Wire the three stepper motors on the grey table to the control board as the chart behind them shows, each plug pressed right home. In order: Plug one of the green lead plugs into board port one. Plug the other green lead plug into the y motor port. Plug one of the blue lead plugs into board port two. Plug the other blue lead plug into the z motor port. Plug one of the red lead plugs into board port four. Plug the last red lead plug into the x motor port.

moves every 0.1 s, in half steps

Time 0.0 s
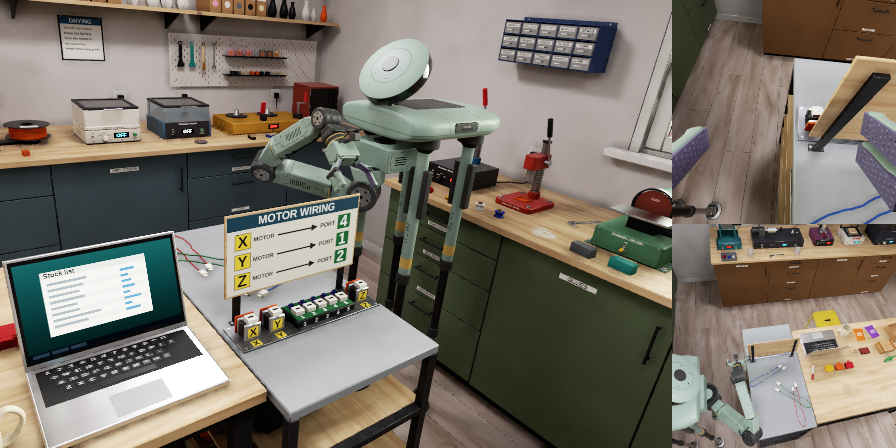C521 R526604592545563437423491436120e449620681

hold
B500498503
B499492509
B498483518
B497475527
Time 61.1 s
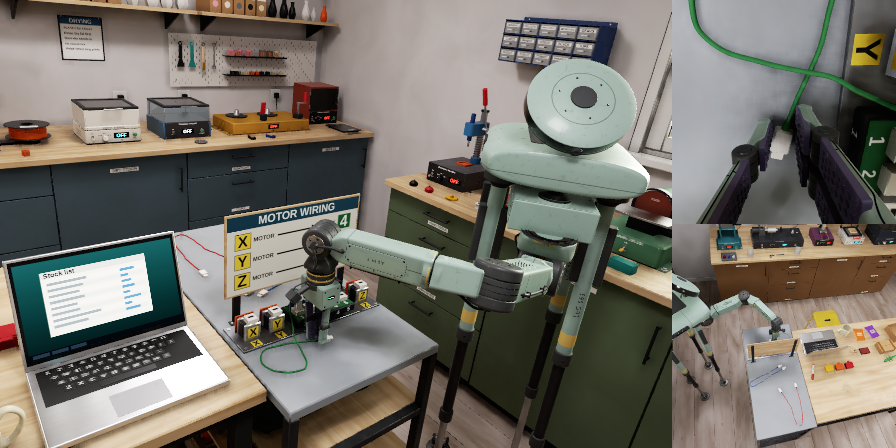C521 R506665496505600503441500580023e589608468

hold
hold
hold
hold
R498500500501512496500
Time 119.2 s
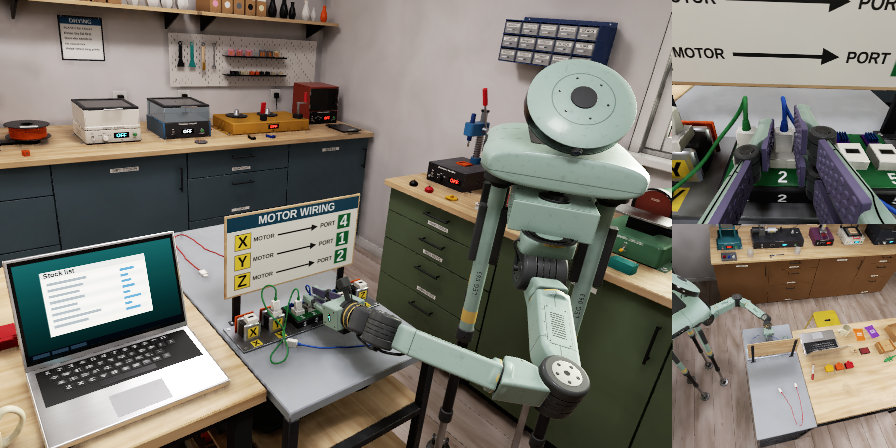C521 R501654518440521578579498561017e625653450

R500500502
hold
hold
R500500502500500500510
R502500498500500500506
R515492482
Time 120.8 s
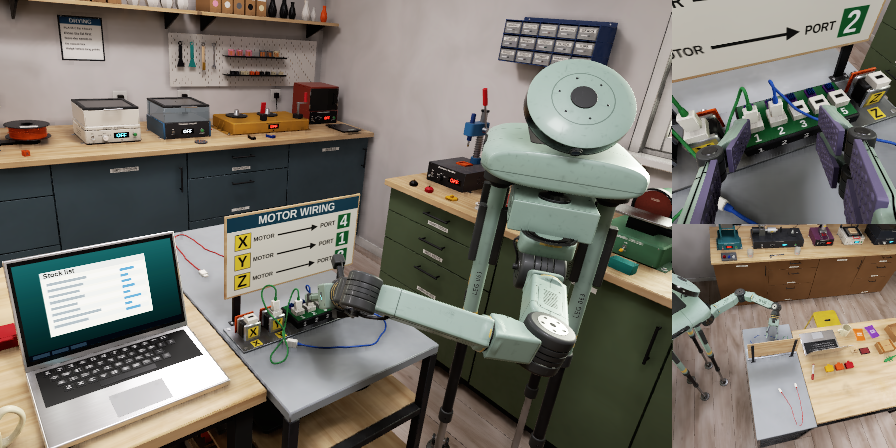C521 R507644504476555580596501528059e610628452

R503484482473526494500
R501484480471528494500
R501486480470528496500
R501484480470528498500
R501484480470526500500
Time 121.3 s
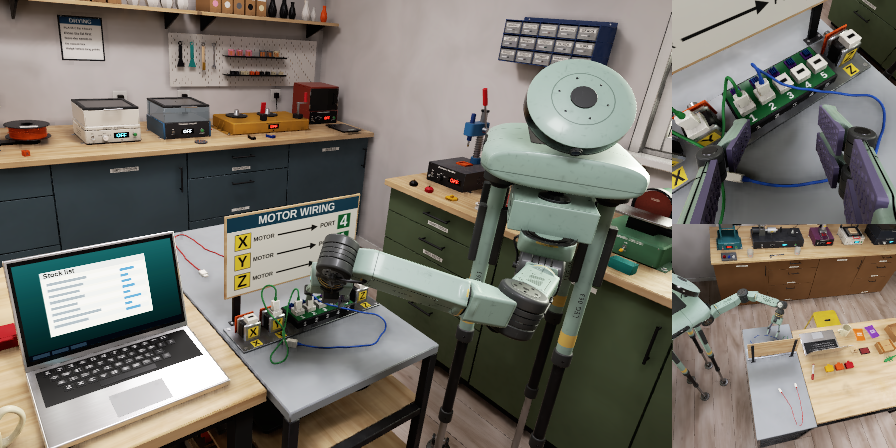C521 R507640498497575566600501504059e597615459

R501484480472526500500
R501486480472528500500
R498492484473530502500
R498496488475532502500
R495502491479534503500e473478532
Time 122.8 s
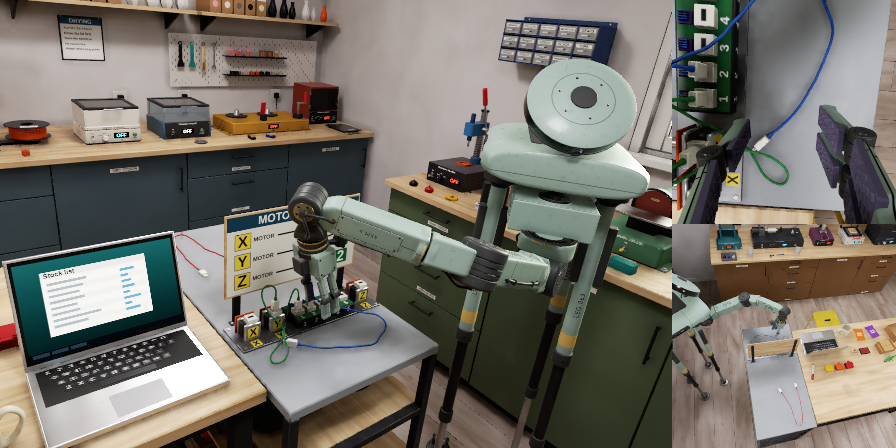C521 R504640491515598513564501423059e582602476

R493506495492536513500
R493506495492536513500
R492506497492536513500
R492506497494536515500
R492506497496536516500
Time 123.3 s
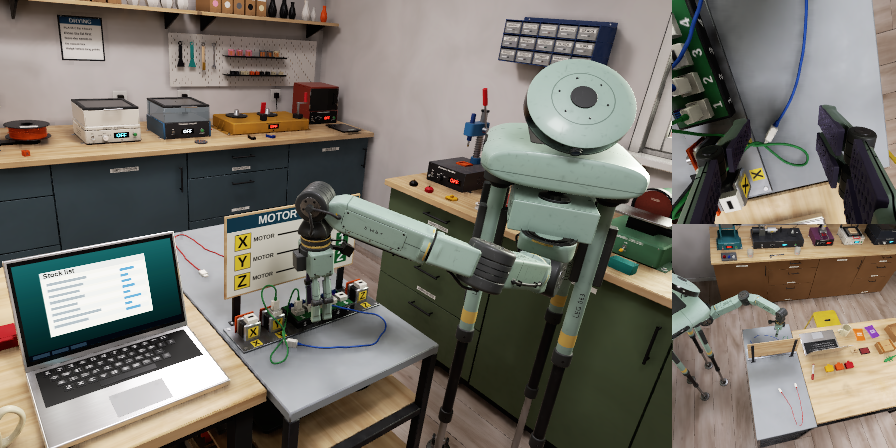C521 R502642490505600503535501406059e585601473

R492508497496536516500
R492508497496536516500
R492506497498536516500
R492506497500534516500
R492506497500532514500
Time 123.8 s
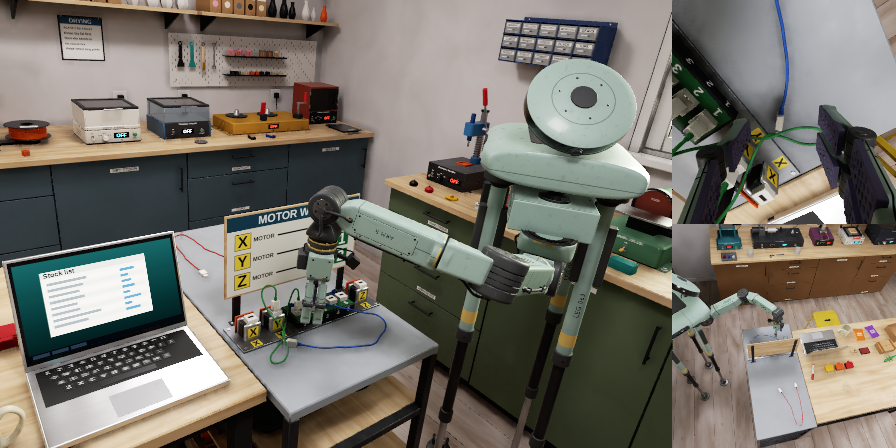C521 R500644490491600500503501400059e591603468

R494506497500530512500
R494504499501526510500
R496502497501518508500
R498502500501510506500
hold
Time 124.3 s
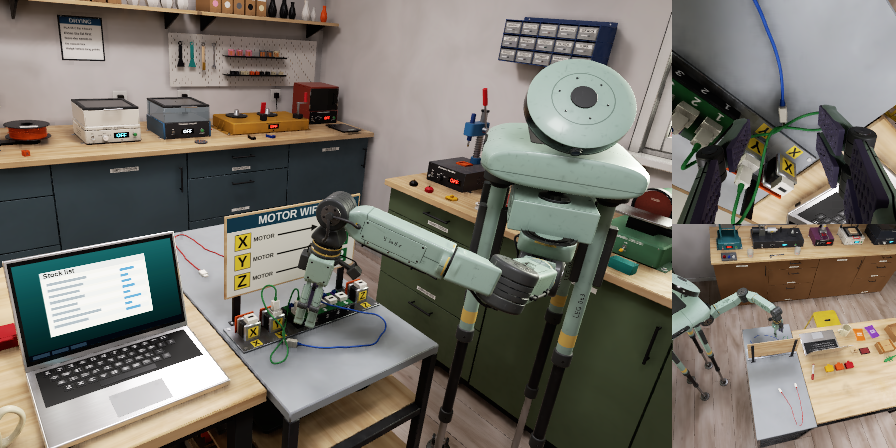C521 R499645489483598503483500402059e594606464

R500500500
hold
R498504502500498498460
R492526503499496490500
R485550504497494481500
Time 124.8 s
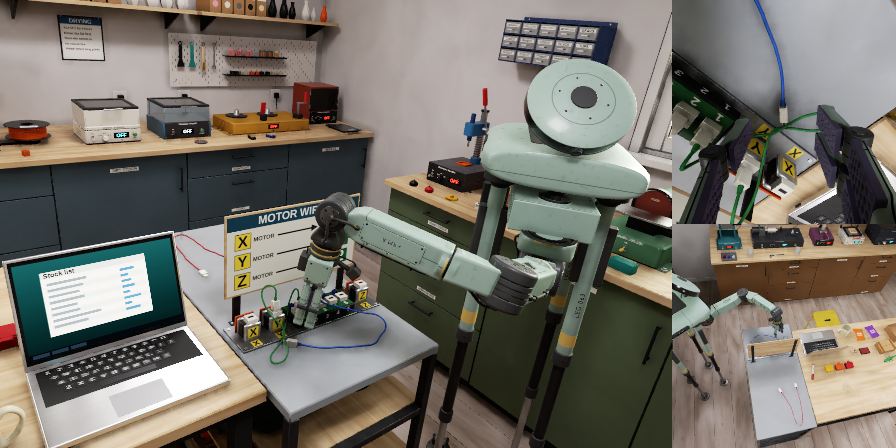C521 R498646489485599503484501401054e592607465

R481568507495494479500
R483568508497494481500
R490554503498496488500
R494538499
R498526500
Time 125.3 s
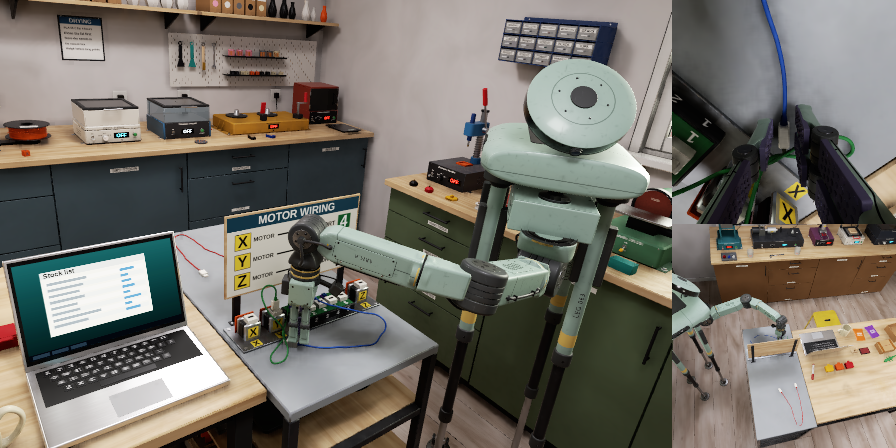C521 R495661490499600500488500401019e583612471

R500518502
R500510500
hold
hold
R500500500500500500480
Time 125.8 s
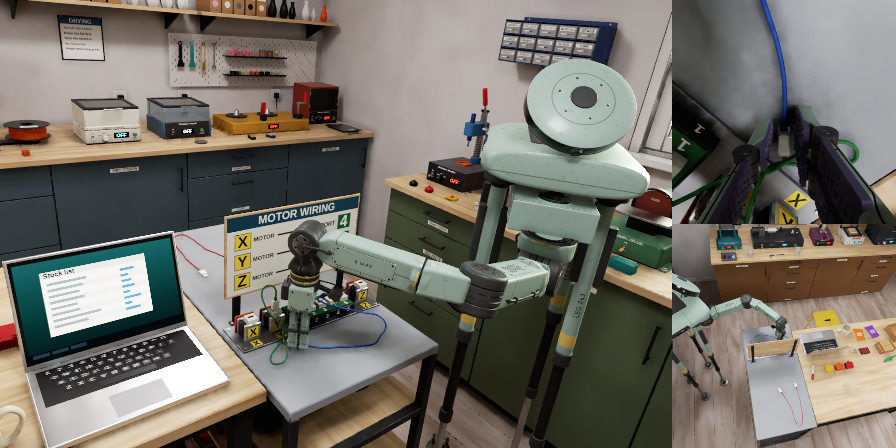C521 R495664490499600500488500401019e583614471

hold
hold
hold
hold
hold
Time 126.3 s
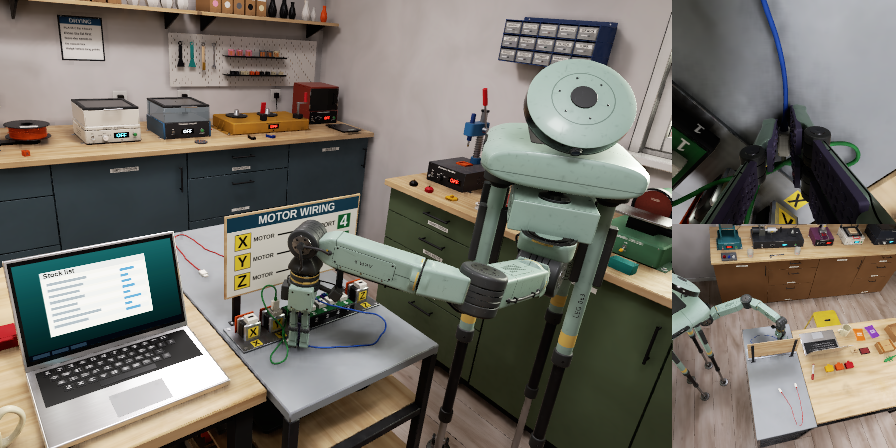C521 R494664490499600500488500401010e583614471

hold
hold
R507494497510492499500
R513488494518486499500
R518490488524482500500
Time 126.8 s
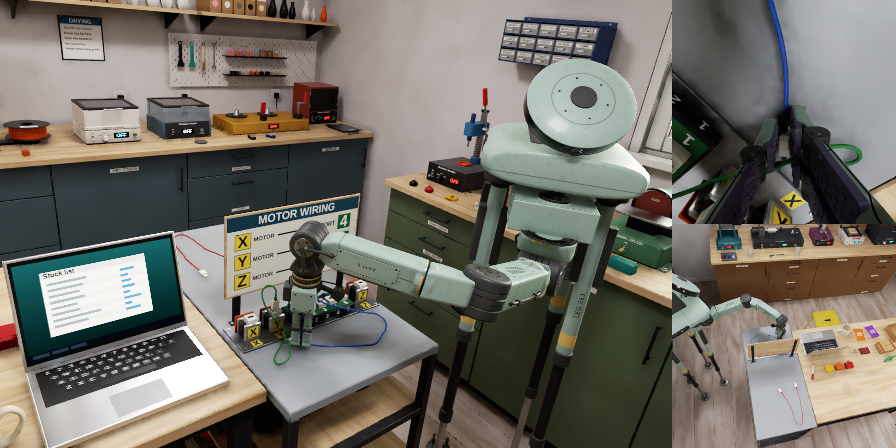C521 R496662490499600508494508400010e584614469

R520496489528480500500
R522502489530480500500
R520502491528480500500
R520502489528480502500
R520500489528480504500
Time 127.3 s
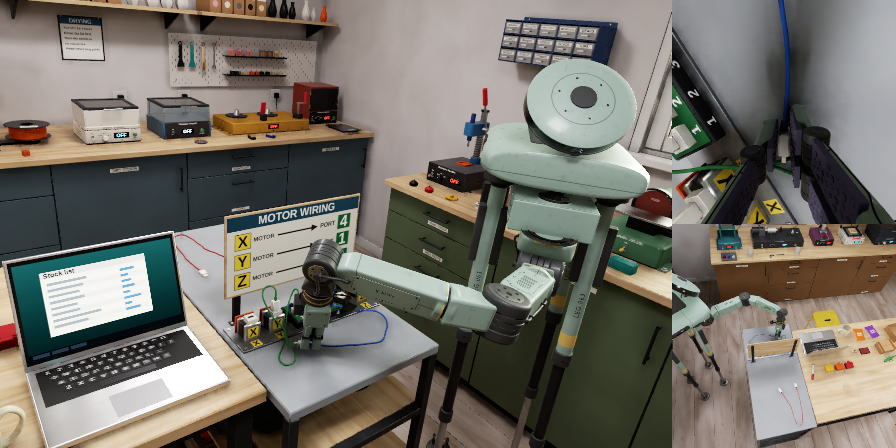C521 R501662487494594533512533406010e593621461

R522502489528480504500
R522502489530480504500
R520502489529480506500
R518502488527482508500
R518504490525484508500
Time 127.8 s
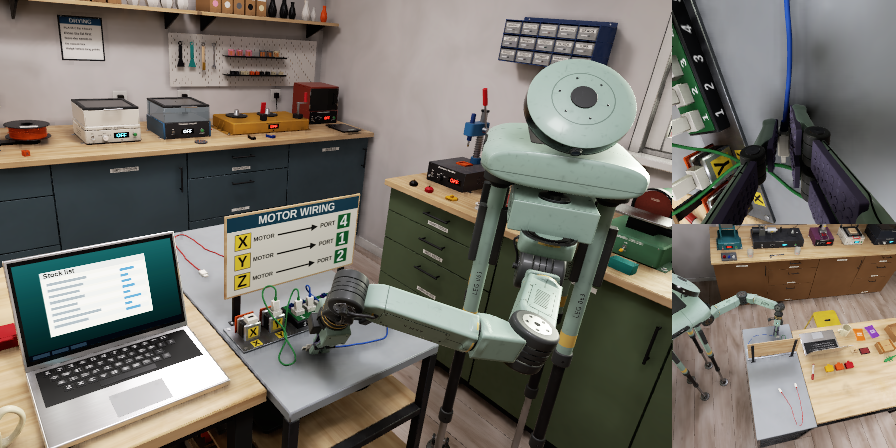C521 R507663484481583553525556421010e605631454

R515508492523486507500
R513510494519488507500e539528485
R509506495516492504510e525522492
R504502499508496501509
R502500500
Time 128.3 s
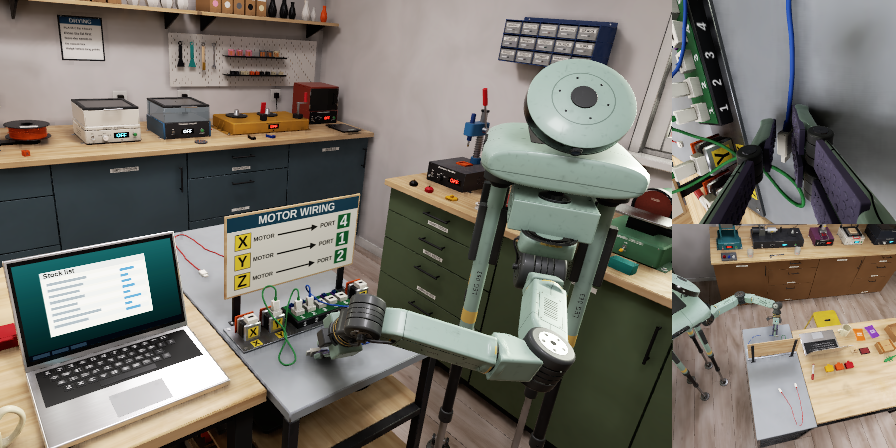C521 R509664483474575561528567431017e613638451

hold
R500498498500500500529
R503492494496500499500
R505486493488500498500
R505482497476498497500
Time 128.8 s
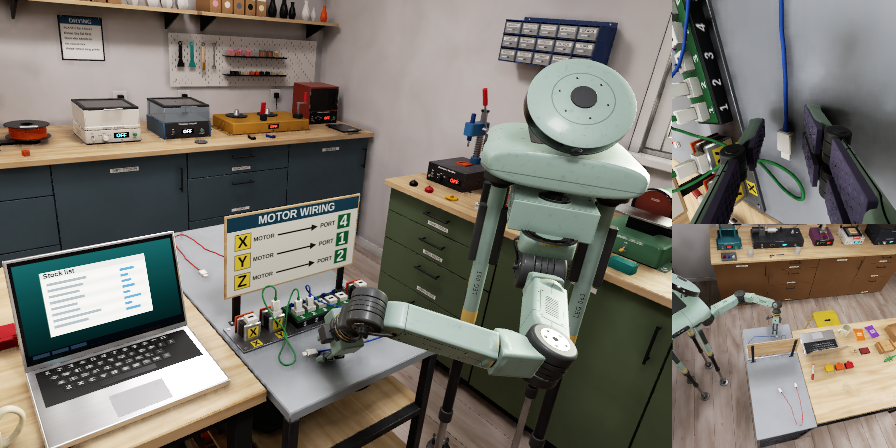C521 R510662482474578557529562427039e613636450

R504484503469496493500
R503484507465496493500
R501484508465496493500
R501482508465496493500
R503484508465498493500
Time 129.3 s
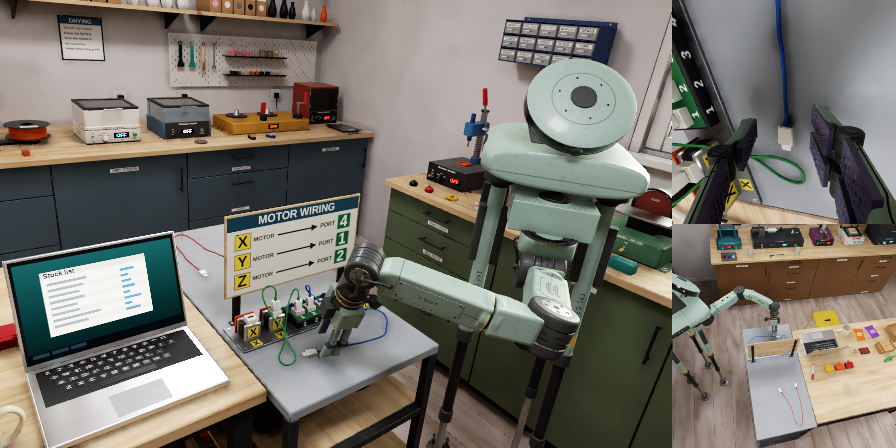C521 R510658483478593529535535413048e612621452

R503484507465498493500
R501482506463498493500
R501484506467498493500
R501486506471500494500
R501488504476500497500
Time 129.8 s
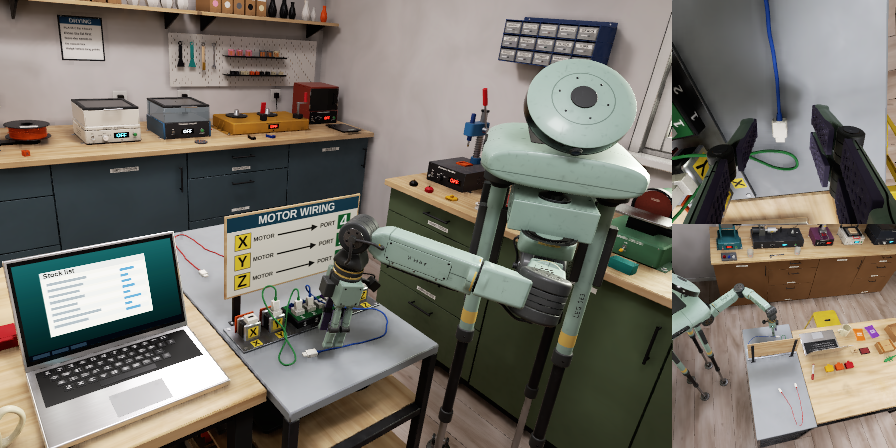C521 R511654485483599500537506407048e607607457

R501490504482500497500
R502496502490500499500
hold
hold
hold
R486528502500496498482
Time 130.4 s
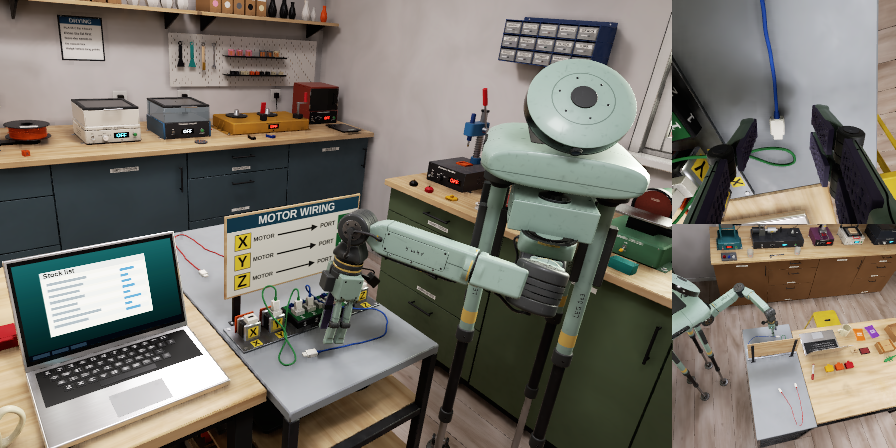C521 R511653485484598494537500407048e605603459

R475554504500494498500
R475560504500494500500
R486540502
R494526499
R496520499
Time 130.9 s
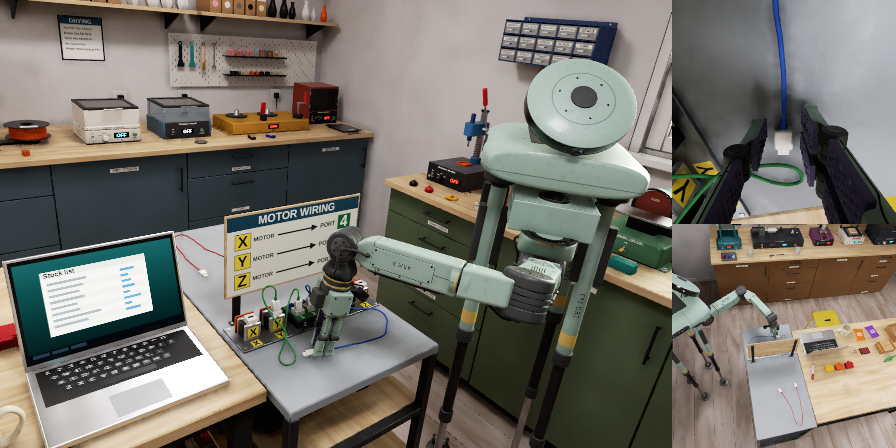C521 R506664486485599493541500409030e601608459

R498512500
hold
R500502500500500500470
hold
hold
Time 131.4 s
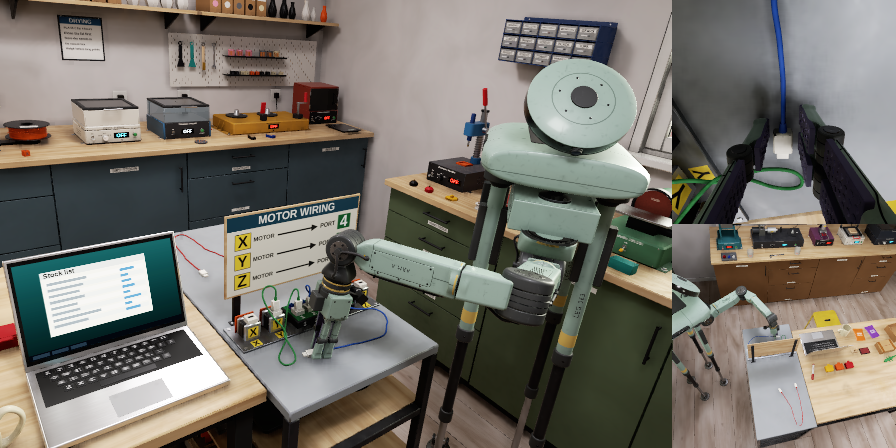C521 R506666486485599493541500409022e601609459

hold
hold
hold
hold
hold
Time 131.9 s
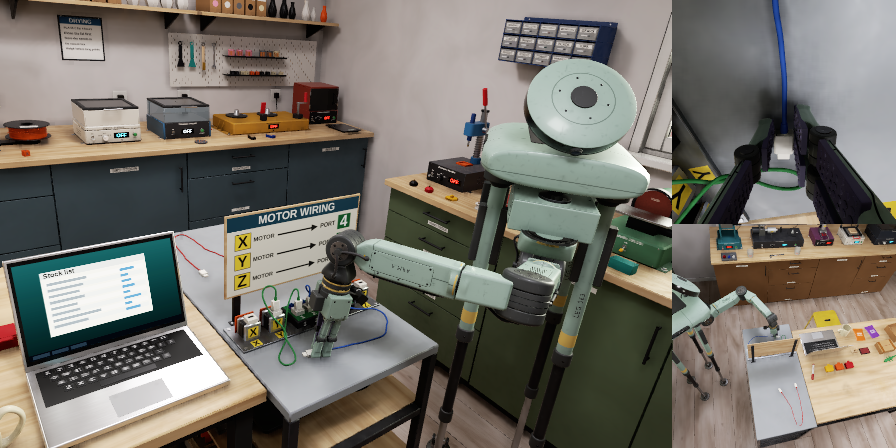C521 R506666486485599493540500409017e601609459

R500466500503492492500
R502436502508482485500
R503432505511476481500
R507456507513474482500
R507474505513472480500
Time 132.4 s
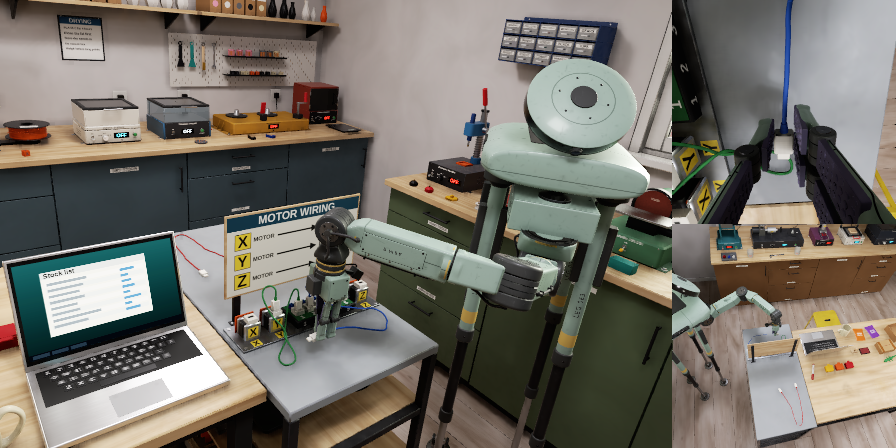C521 R507654487499600500556501417017e596604464

R509482507513470480500
R509484509515470480500
R509486507515470482500
R509488507516470484500
R509488507518470485500
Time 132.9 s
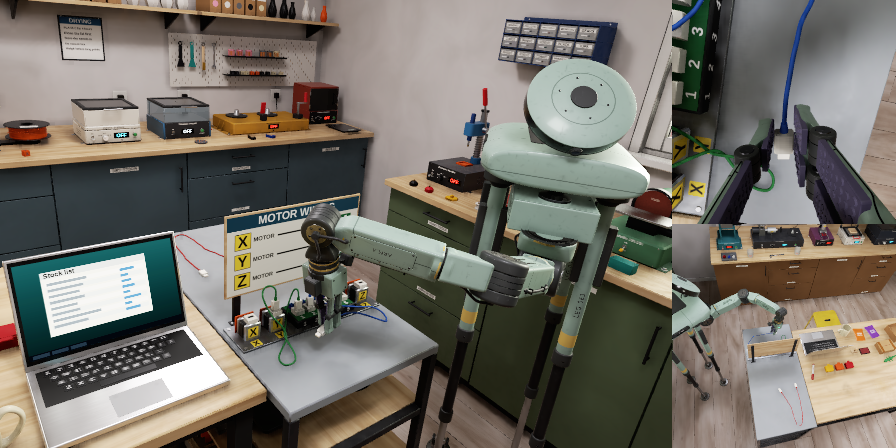C521 R510650489513598516577500436017e590605467

R509486509518472486500
R509484509520472487500
R509486509520470489500
R509486507522470489500
R507486507522470489500
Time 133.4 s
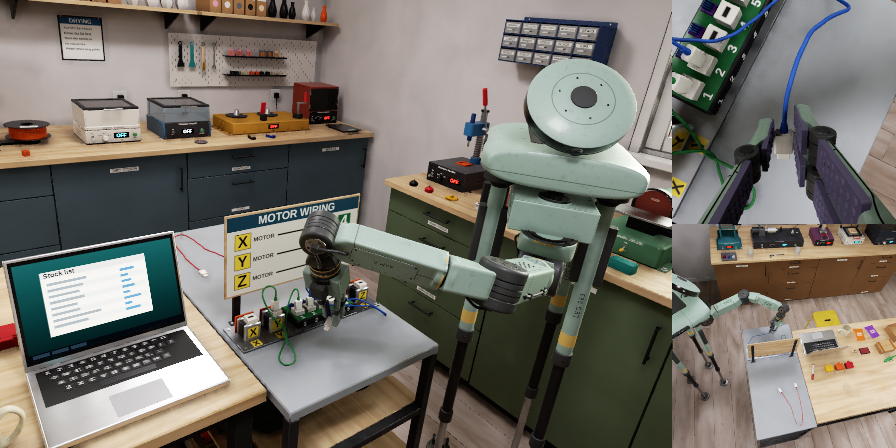C521 R512646491517591538591500459017e590608466

R507484507522470491500
R509486509521472493500
R509484509523472493500
R507484509525470496500e530512476
R507486507525470496500
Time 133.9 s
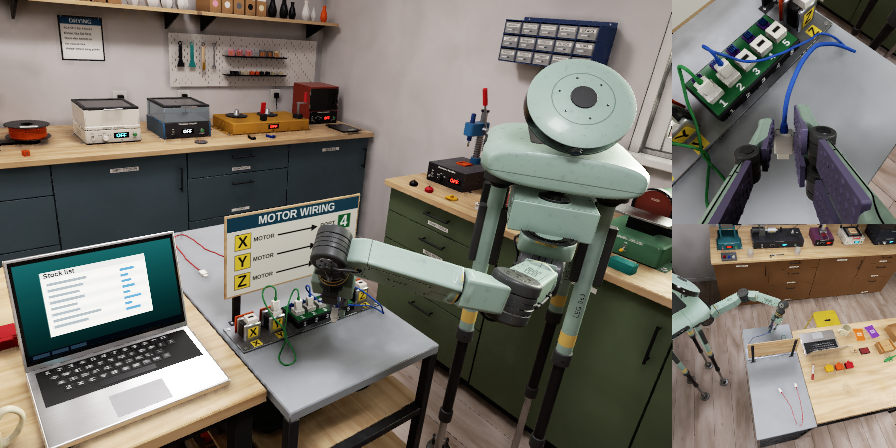C521 R514642493509581559599500485017e596611462

R507486509525470498500
R506486511524470500500
R508488515526472500500
R507490519526472502500
R507492523526472504500
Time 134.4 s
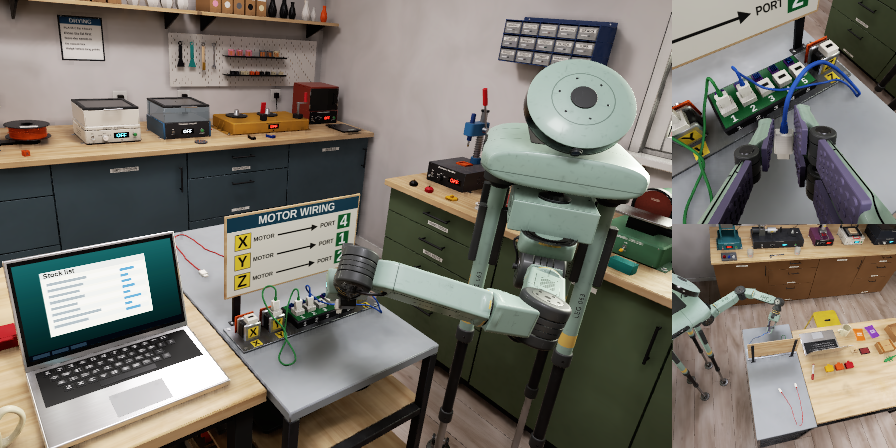C521 R516639497492565575599500511017e608617454

R508494525526472504500
R508494525527474506500
R508492525527474506500
R508494525525472508500e565538481
R508494527525472510500e567538484
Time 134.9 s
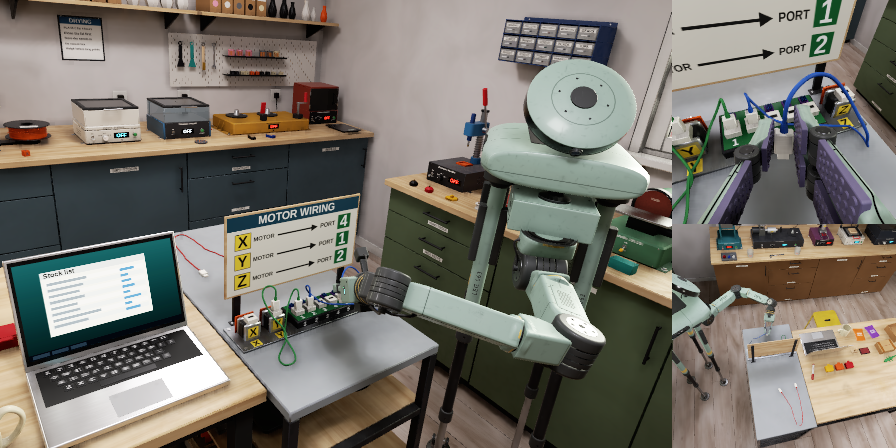C521 R518637504469546583594500535017e623627448

R508494527527472512500
R508494525525472512500
R508496525524472514500
R511496532522474513500
R519502553518478513500
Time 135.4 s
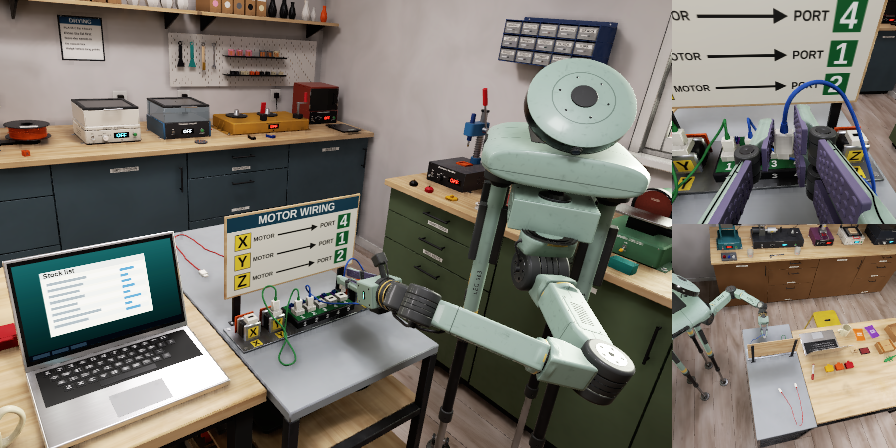C521 R520635512445523580582500557017e640639446

R527510579513484510500
R533520594507492505500
R534524596
R531522581
R527520563
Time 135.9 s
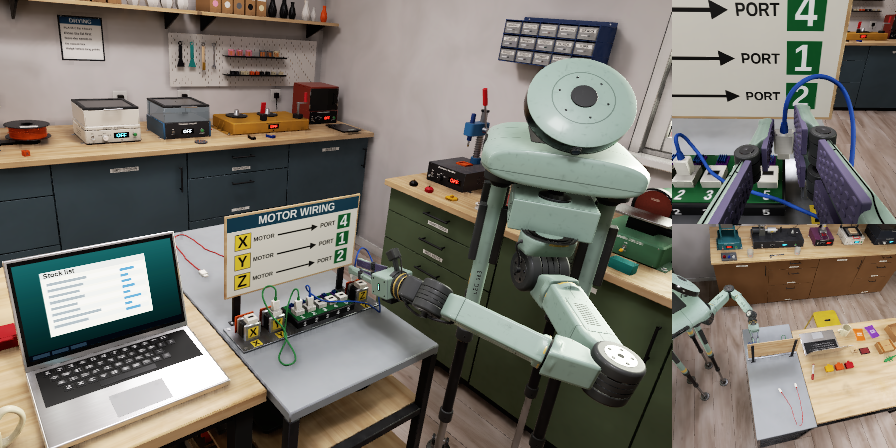C521 R528640534440518578579500561017e645640446

R525516548
R523514538
R518512531
R513508522
R508504513
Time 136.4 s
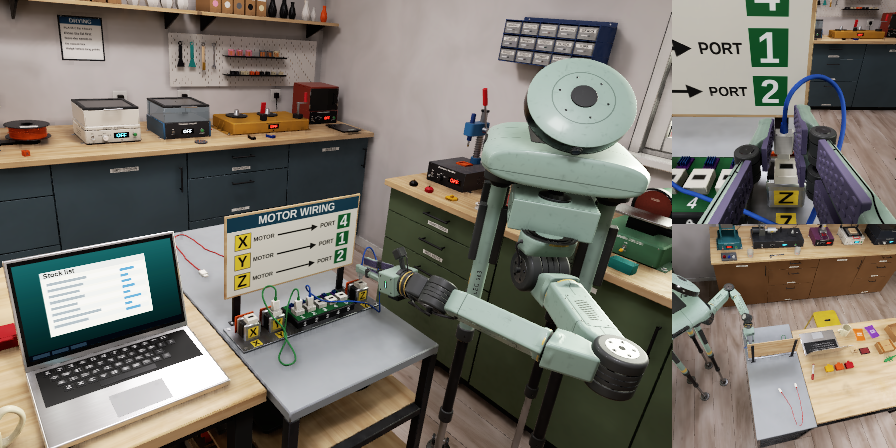C521 R533643543440518578579500561017e646636445

hold
hold
hold
R500508498500500498500
R500514498501500496500
R500514498
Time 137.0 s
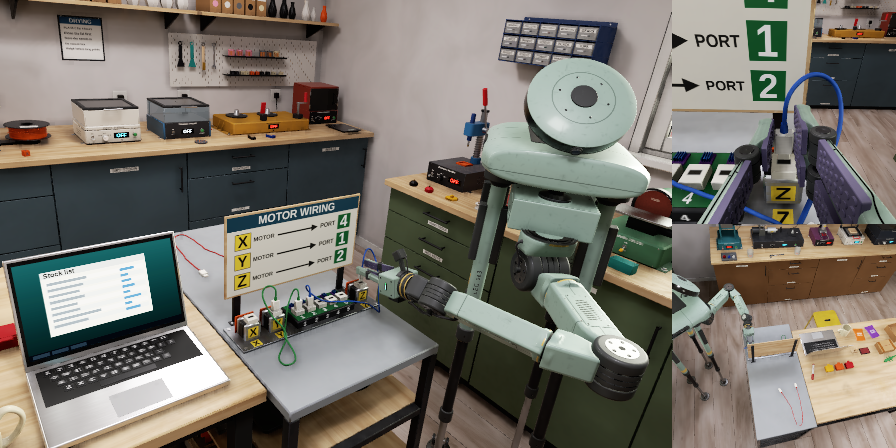C521 R533645543440519578579498561017e646636445

R500510500
R500508502
R497506504
R500506502
R500508502
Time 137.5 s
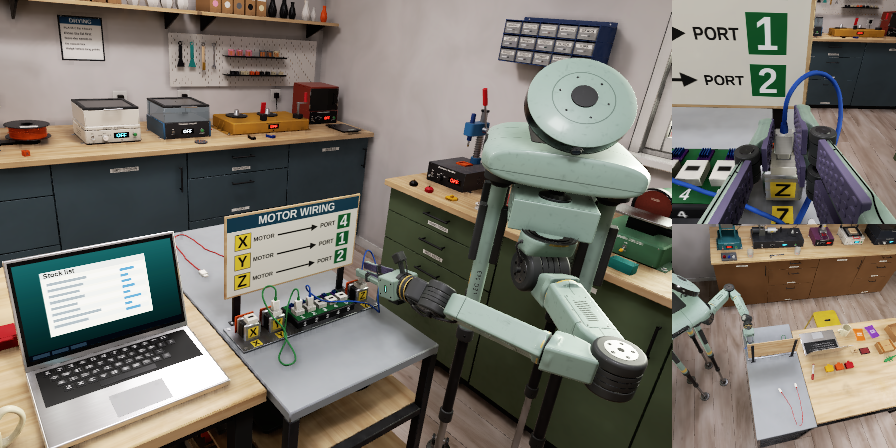C521 R533647543440518578579498561017e646636445

R500512500
R500514500
R500518500
R498520500498500498500
R498522502
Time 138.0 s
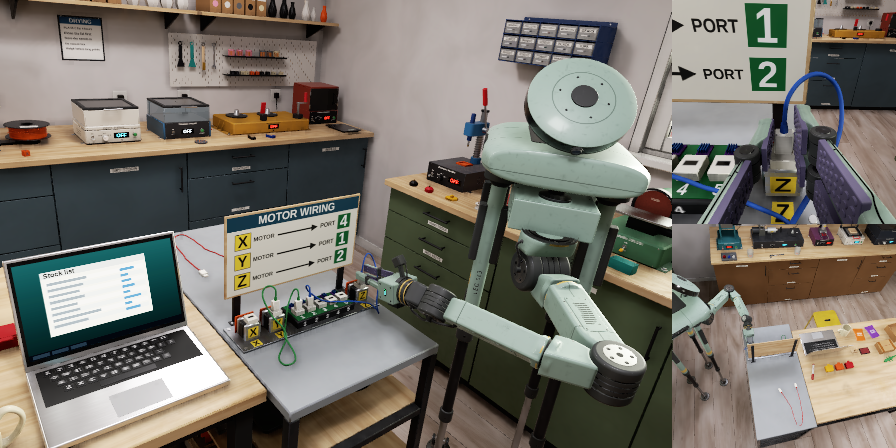C521 R533648543440517578579498561017e646639446

R498516502
Re496486497
hold
R498510502
R498506502
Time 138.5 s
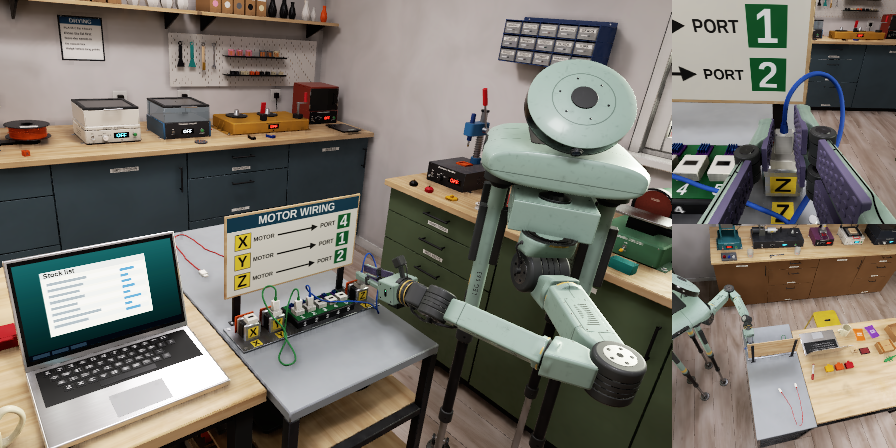C521 R533648543440517578579498561017e646639446

R498502502
R500500502
hold
R500500500
hold
hold
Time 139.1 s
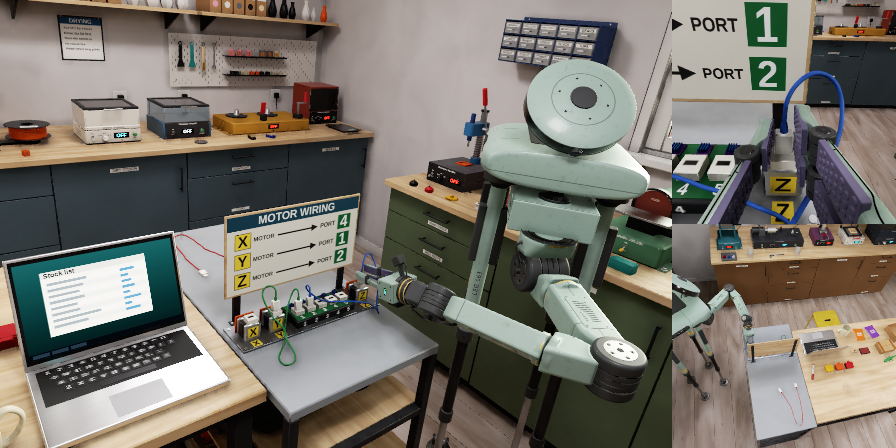C521 R533648543440519578579498561017e646637445

R500500500500500500510
R502500498500500500506
R515492482
R526482463498498502540
R532466448492490497540
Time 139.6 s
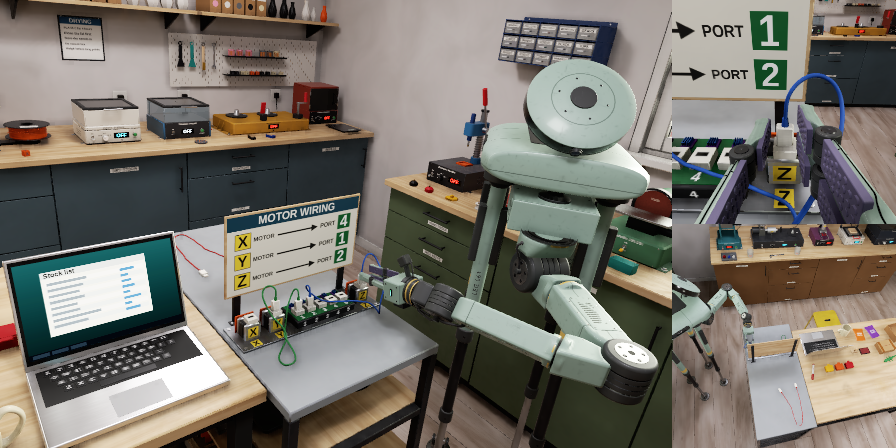C521 R537646538439519577578499563024e651638446

R528456445489482490540
R524452445486476486540
R520452448484474484540
R515450450485472482540
R515452452485472482540
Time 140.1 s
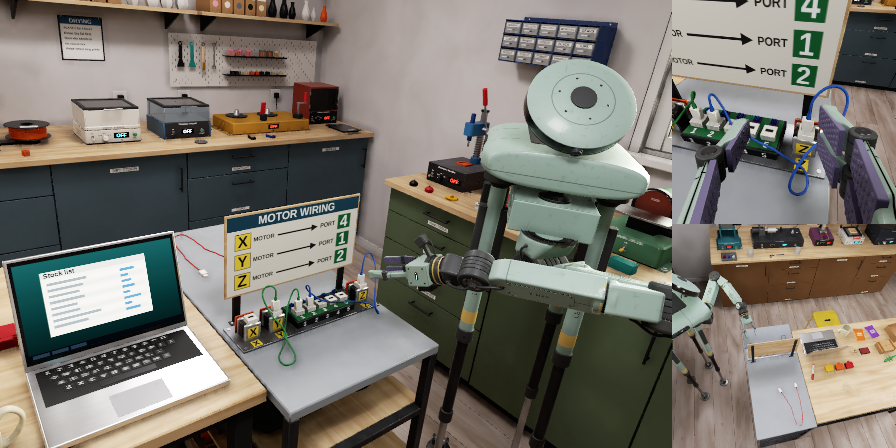C521 R543633524427538557562499579065e669606453

R515452450486472482540
R518450448487472480500e547410565
R517452450489472480500e540438556
R518452446489472480500e533454549
R520452444489472480500e528466541
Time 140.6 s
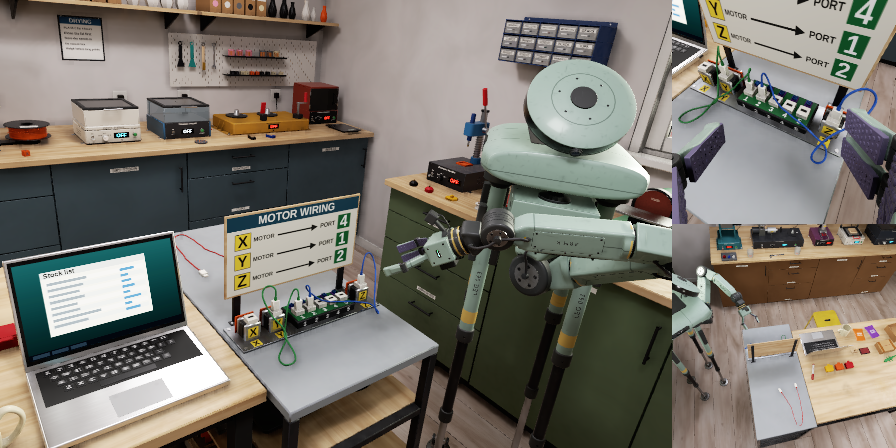C521 R547620510425557533540500592100e681584469

R525450441489470480500e521474533
R525452439489470480500e515484522
R528452435489470480500e508488515
R528452433491470478500e499490508
R528454435493470479500e490492501
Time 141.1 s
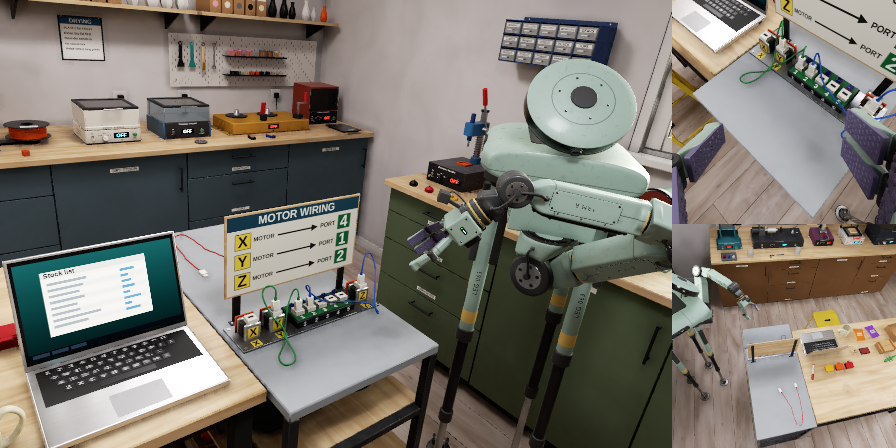C521 R555608494431572507514503599100e685580475

R527454437493470479500e482492495
R527454437493470479500e475490492
R528454435493470479500e471486492
R528456435495470477500e463488489
R527456439497470477500e454492481
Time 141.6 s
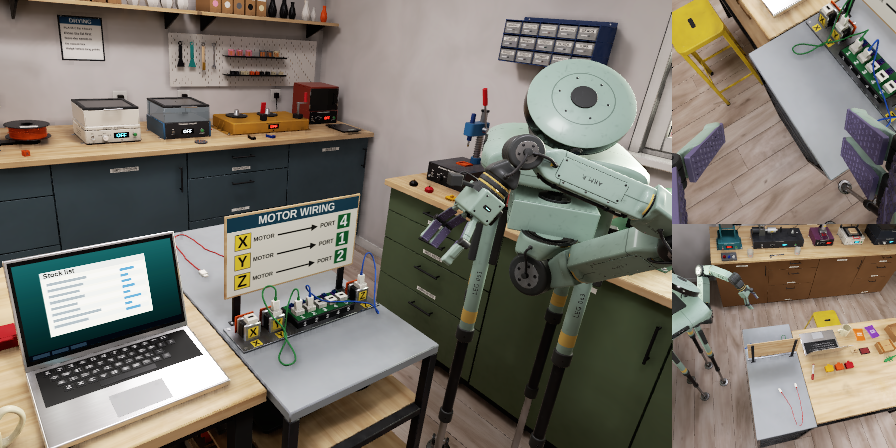C521 R562595477447584487488508599100e679577473

R527456439497470477500e449496476
R525458443499472480500e447498476
R522462449499474482500e449500478
R518472458498480484500e456500483
R513480469500484488500e465498489
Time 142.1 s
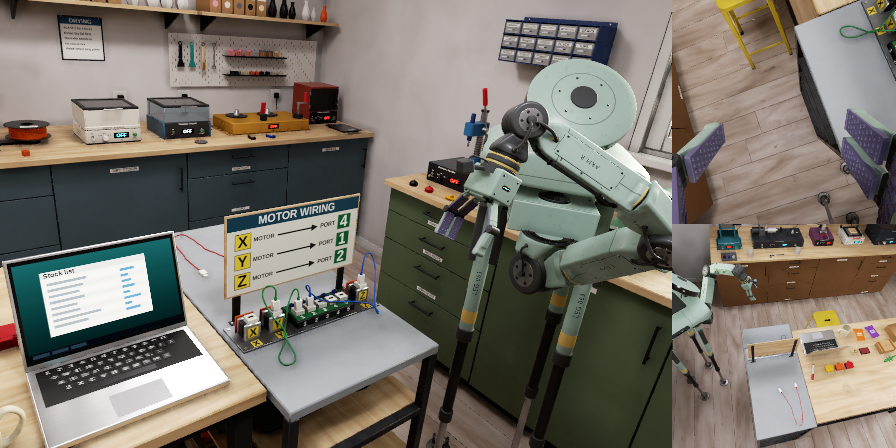C521 R568585464465591476468512594100e667577468

R507490483499492492500e479498495
hold
hold
R498502500500500500500
hold
hold
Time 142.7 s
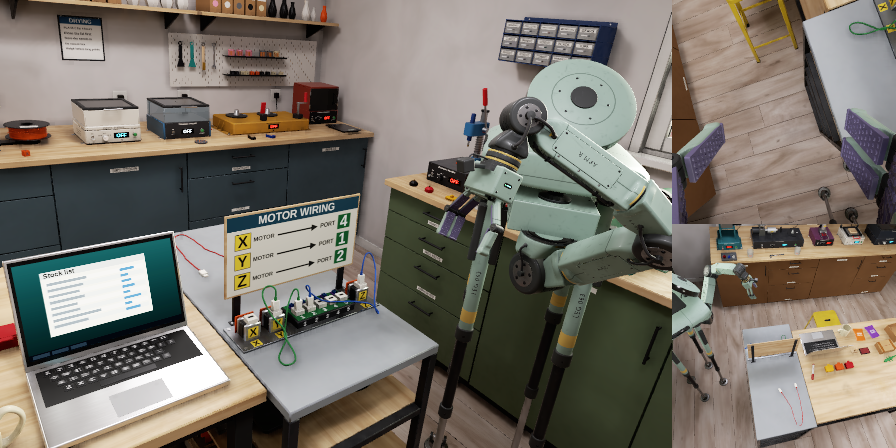C521 R568585463468591475466513593100e664577467

hold
B499498499
B497495499
B495491498
B494488497
B493485496
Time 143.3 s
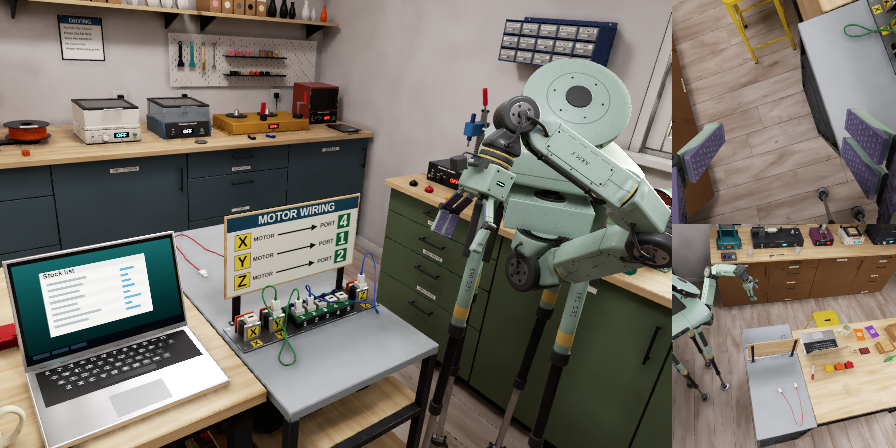C521 R565585466467591475466513593100e661577470

R500500500 B491483495
B490480494
B488477494
B487475494
B485472493
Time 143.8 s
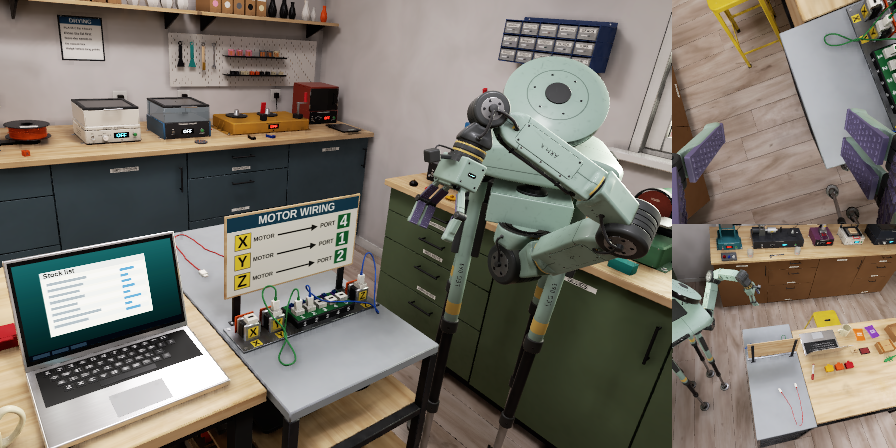C521 R554585477467591476468513594100e650577478

B484470492
B483468491
B482465490
B482463490
B481462490
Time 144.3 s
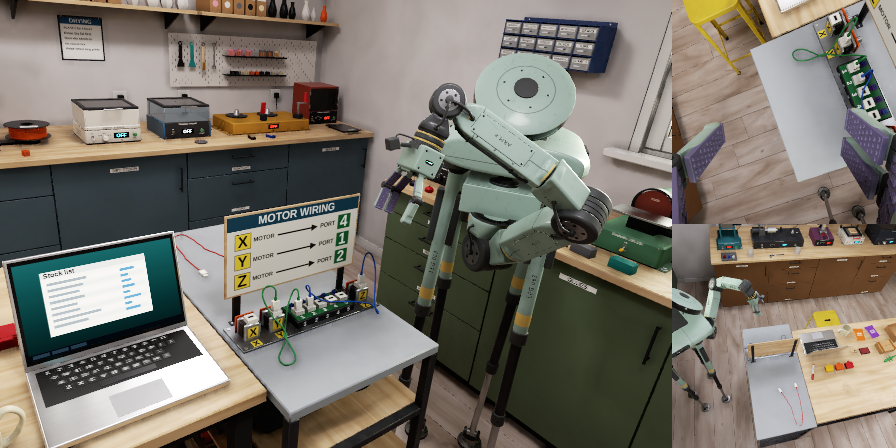C521 R537585495466591477471513595100e633577493

B479460489
B478458489
B477457489
B477457488
B476455488
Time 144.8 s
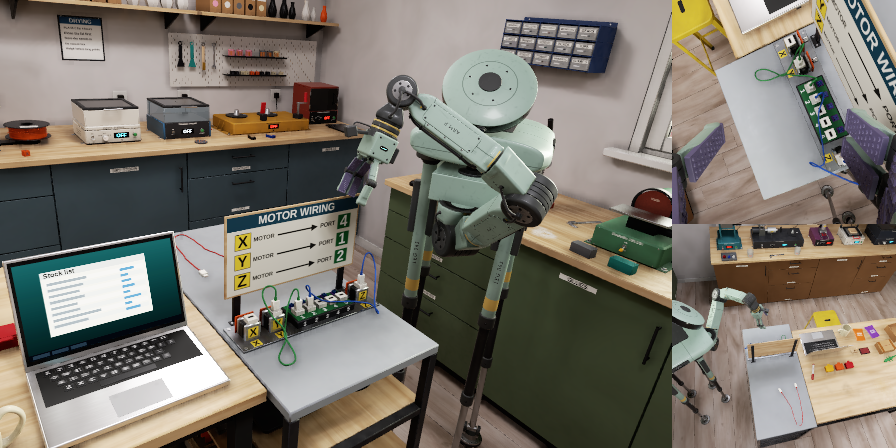C521 R516585517465591479475513596100e612577512

B476453487
B476453488
B475452487
B475453487
B475453487
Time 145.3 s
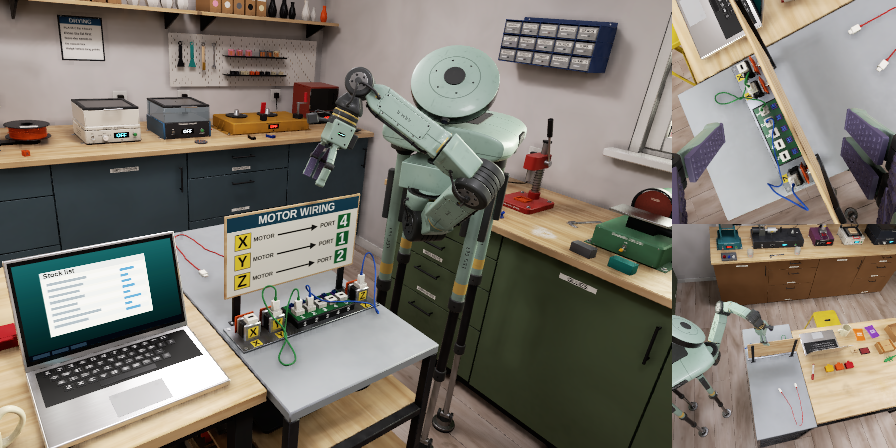C521 R494585544464591480480513597100e589577534

B476453487
B476453488
B475453488
B476455488
B476455487
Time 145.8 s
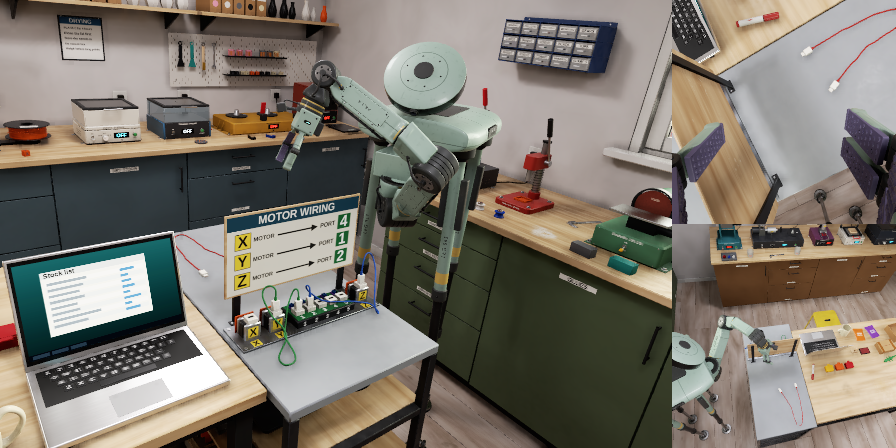C521 R473585572464591482484513598100e568577557

B477456488
B478457489
B479458489
B480461489
B480462490
